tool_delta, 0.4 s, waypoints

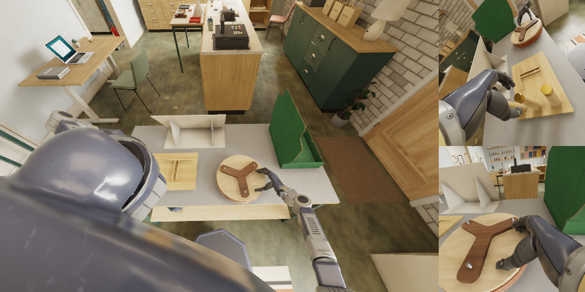R 203 750 306, -68 70 22, 16 -16 97, 90, tips 20 -6 124, 21 98 125, 4 99 125, -9 99 122, -28 101 104. L -463 586 395, 1 100 0, -97 1 -26, 52, tips 15 -13 125, 23 -80 125, 6 -80 125, -10 -40 66, -21 -39 60. Base. Head 32 54. Camera 828, 0 81 58, 100 1 0

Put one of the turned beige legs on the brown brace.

R494495510501499500496t479504499m500500500r492501500l500499501 L497500506499499502501t500500500i500500500m500500500r500500500l501500500 B500500500 E500500
